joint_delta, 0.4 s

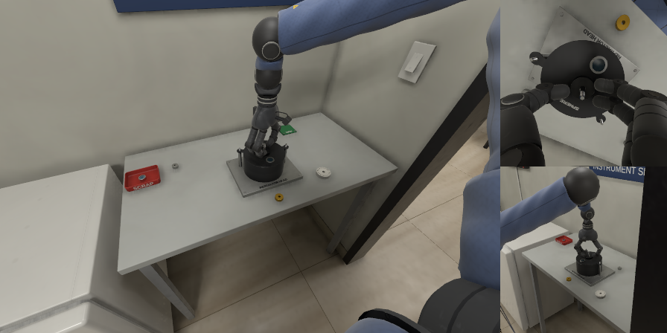R joints 127 37 -126 116 -67 20 35, 695 -211 114, 0 0 -100, -63 78 0, 38, tips 0 -34 160, 15 26 160, -15 26 160. Torso joints 588. Base. Head -13 43. Camera 138 -25 570, 71 -17 -68, -23 -97 0

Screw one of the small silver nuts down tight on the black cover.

R564485481463487571169493t500506498i500499499m500498499
